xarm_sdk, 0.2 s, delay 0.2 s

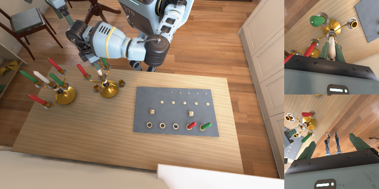R 490 -93 404, 0 0 -100, 0 -100 0, 110. L 527 129 271, 1 1 -100, 16 99 1, 20. Base. Camera 659 614 837, -29 -31 -91, -69 72 -3
right.set_servo_cartesian([489.7, -92.9, 403.5, -179.9, -0.1, 0.0])
right.set_gripper_position(850)
left.set_servo_cartesian([527.2, 129.1, 271.2, 179.5, 0.4, 171.1])
left.set_gripper_position(156)
base.move(0.0, 0.0, 0.0)

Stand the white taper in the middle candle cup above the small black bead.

right.set_servo_cartesian([489.5, -92.8, 403.6, -179.9, -0.1, 0.0])
left.set_servo_cartesian([527.4, 129.6, 252.0, 179.6, 0.5, 171.1])
left.set_gripper_position(117)
